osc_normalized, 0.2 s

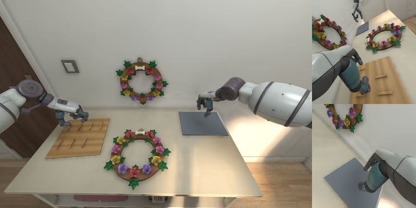R 800 -289 140, 0 0 -100, 95 31 0, 31, tips 21 23 153, 22 93 155, 8 54 93. L 694 439 143, 0 0 -100, -35 94 0, 31, tips 24 -23 135, 24 -93 136, 8 -55 93. Base. Head 0 38. Camera 195 0 669, 79 0 -62, 0 -100 0

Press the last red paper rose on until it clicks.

done
